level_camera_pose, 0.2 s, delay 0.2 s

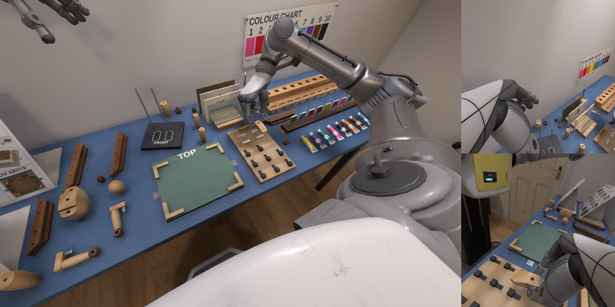R 89 386 435, 19 93 -31, -86 1 -52, 7, tips 16 34 134, 17 66 136, 7 49 68, -11 46 61. L -299 95 377, 50 87 6, 12 0 -99, 104, tips 9 10 133, 25 -112 135, 7 -113 135, -11 -113 131. Base. Head -27 52. Camera 505, 0 79 61, 100 0 0
R522597359519593469414501448007t500500500i500500500m500500500r500500500 L425524344550587506512500401104t500500500i500500500m500500500r500500500 B500500500 E500500

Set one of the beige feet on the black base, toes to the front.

R498587362514594468409500459000t502515496i502486495r500500499 L425524344550586506512500401104
